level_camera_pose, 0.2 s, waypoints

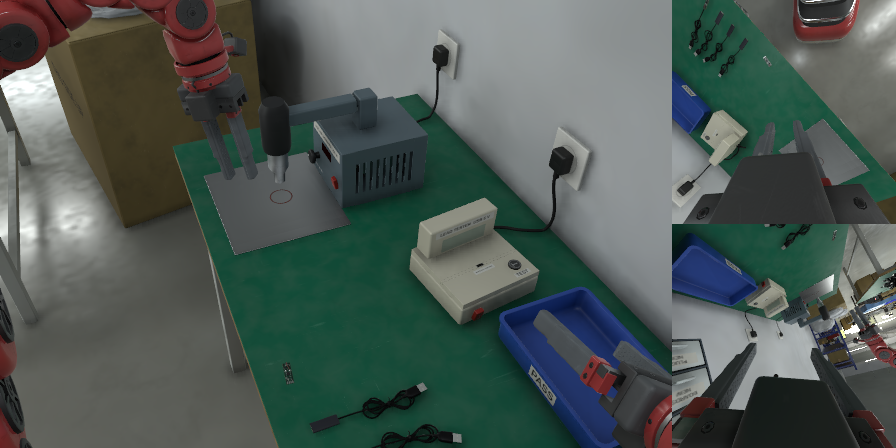R 229 466 368, -13 42 90, -90 -42 7, 80. L -144 536 732, 21 97 -12, -93 23 29, 26. Camera 796, -1 66 75, 100 1 0
R557617342487542590410458507080 L464634433521597488407523529026

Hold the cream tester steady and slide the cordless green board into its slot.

L470635423517596479403520513026
